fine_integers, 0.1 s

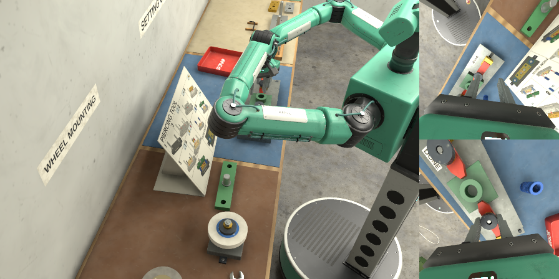R 560 11 989, 0 0 -100, 99 16 0, 37. L 459 205 1114, 0 -1 -100, 58 81 0, 40. Base. Camera -212 1231 2056, 47 -53 -71, -75 -67 0
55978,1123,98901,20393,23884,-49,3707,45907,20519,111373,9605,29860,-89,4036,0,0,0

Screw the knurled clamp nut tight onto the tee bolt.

55933,1073,98911,20780,23536,56,5007,45900,20522,111377,9595,29848,-95,4036,-1,1,2
